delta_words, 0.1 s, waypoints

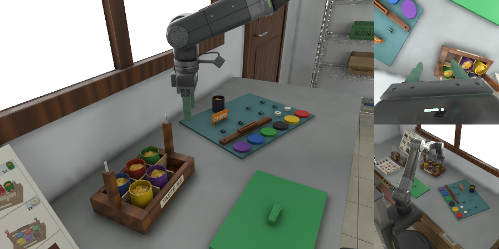R -10 322 681, 0 100 0, -13 0 -99, 72. Base. Camera 526, -3 48 88, 100 5 0

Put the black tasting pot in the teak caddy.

R right 47 down 6 away 83 cw 8 B500501500
